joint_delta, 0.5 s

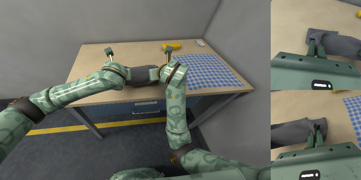R joints 29 -10 -13 125 127 114 141, 567 -153 913, 77 -1 -64, 6 -100 8, 7. L joints 72 18 -71 113 57 -123 114, 570 35 917, 77 0 -64, -2 -100 -2, 10. Torso joints 239. Base. Head -6 52. Camera 185 -7 1266, 62 -6 -79, -10 -100 0

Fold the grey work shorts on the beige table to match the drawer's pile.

R456506483530418635467498 L451492515526609409572496 B500500500
